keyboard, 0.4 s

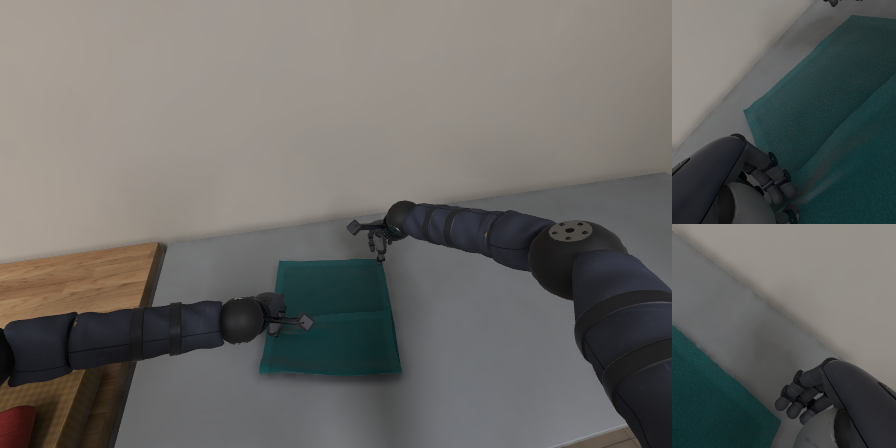R 111 600 592, 1 100 -4, -16 4 99, 36, tips 15 21 124, 21 72 125, 4 72 125, -12 73 122, -28 75 109. L -133 635 388, 0 100 0, -5 0 -100, 7, tips 15 -38 123, 21 -59 124, 4 -62 124, -13 -58 122, -28 -60 109. Base. Head 0 40. Camera 1465, 0 64 77, 100 0 0

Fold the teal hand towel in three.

R> x1 L> r1 x7 thumb 0 -2 0 index -1 2 0 middle 0 1 0 ring 0 1 0 little 0 1 0
